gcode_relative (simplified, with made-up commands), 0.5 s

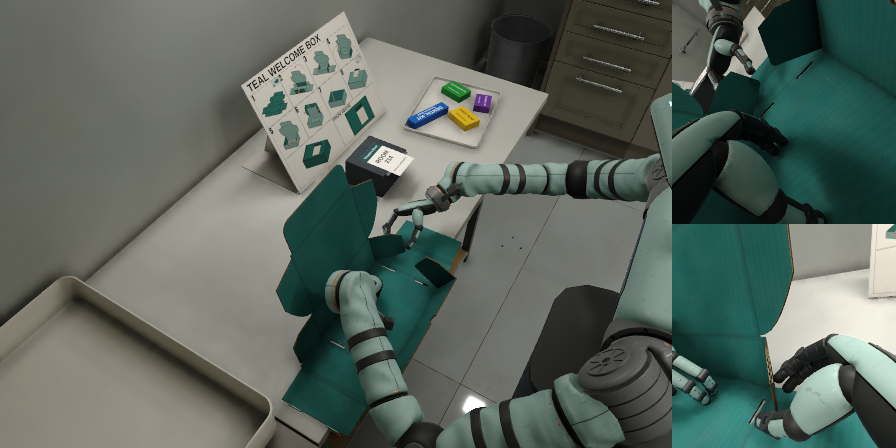R 525 -59 892, -16 85 -50, 99 13 -10, 31, tips 13 18 105, 18 61 105, 3 61 105. L 512 108 859, 6 0 -100, -14 99 -1, 69, tips 13 2 104, 18 -80 105, 3 -80 105. Base. Camera 215 733 1860, 35 -58 -73, -86 -51 0

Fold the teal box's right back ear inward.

T1 G91 G1 X1.4 Y70.6 Z-2.5 A0.0 B0.0 C0.0 S30.2
T2 G91 G1 X0.1 Y0.4 Z-0.1 A0.0 B0.0 C0.0 S54.2
